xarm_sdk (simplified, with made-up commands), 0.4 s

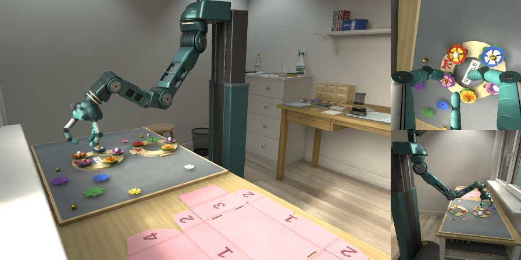R 620 244 86, 16 2 -99, -99 0 -16, 51, tips 0 -34 139, 29 17 138, -29 17 139. Base. Camera 660 1282 416, -40 -87 -28, -91 42 0
arm.set_servo_cartesian([619.6, 243.8, 86.2, -170.7, 1.0, -89.6])
arm.set_gripper_position(291)
arm.move_thumb(0.0, -33.8, 139.0)
arm.move_index(28.9, 16.7, 138.5)
arm.move_middle(-29.2, 16.8, 138.6)
base.move(0.0, 0.0, 0.0)

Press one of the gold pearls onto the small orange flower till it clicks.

arm.set_servo_cartesian([707.4, 276.9, 108.7, -165.9, 0.4, -83.7])
arm.set_gripper_position(294)
arm.move_thumb(0.0, -33.9, 139.0)
arm.move_index(29.3, 16.6, 138.6)
arm.move_middle(-29.6, 16.8, 138.7)
